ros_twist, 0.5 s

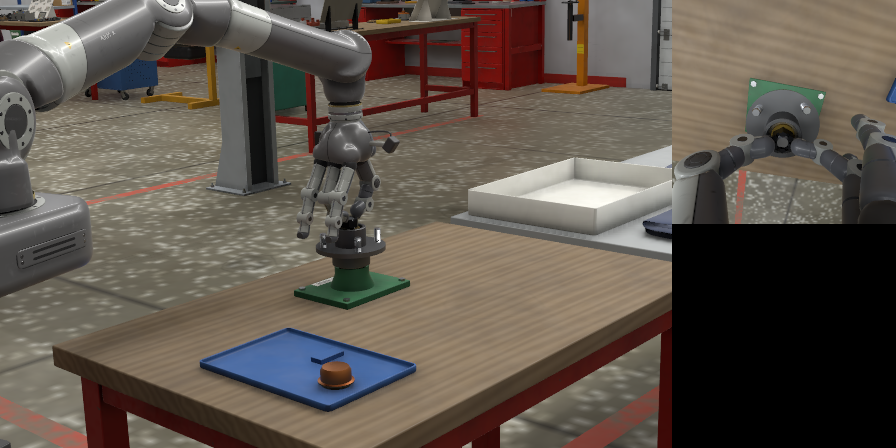R 801 -88 137, 0 0 -100, -99 10 0, 19, tips 0 -23 159, 30 96 176, 0 19 160, -30 96 176. Base. Camera -849 -1024 599, 84 49 -24, 50 -87 -4

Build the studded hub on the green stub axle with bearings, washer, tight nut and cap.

twist: {linear: {x: -0.001, y: 0.000, z: 0.000}, angular: {x: 0.00, y: 0.00, z: 0.04}}
gripper: {position: 0.021}
thumb: {thumb_x: 0.000, thumb_y: -0.036, thumb_z: 0.018}
index: {index_x: 0.000, index_y: 0.000, index_z: 0.000}
middle: {middle_x: 0.000, middle_y: 0.048, middle_z: 0.026}
ring: {ring_x: 0.000, ring_y: 0.000, ring_z: 0.000}
cmd_vel: {linear: {x: 0.000, y: 0.000}, angular: {z: 0.000}}
